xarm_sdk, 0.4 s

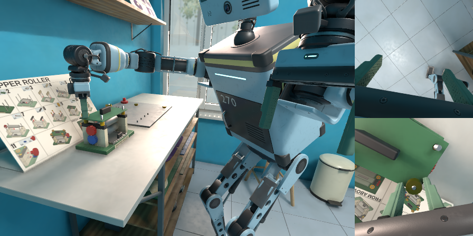R 661 -209 146, 0 -1 -100, -3 100 -1, 34. L 350 394 267, 19 8 -98, 1 -100 -8, 110. Base. Camera 633 557 370, -40 -86 -32, -91 41 4
right.set_servo_cartesian([660.8, -209.3, 146.1, -179.6, -0.1, -178.5])
right.set_gripper_position(262)
left.set_servo_cartesian([350.4, 394.5, 267.2, -175.2, -11.1, -0.2])
left.set_gripper_position(850)
base.move(0.0, 0.0, 0.0)

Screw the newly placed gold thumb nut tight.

right.set_servo_cartesian([660.7, -209.4, 146.3, -179.7, 0.0, -178.4])
right.set_gripper_position(0)
left.set_servo_cartesian([350.4, 394.5, 267.5, -175.2, -11.1, -0.2])
base.move(0.1, 0.0, 0.0)
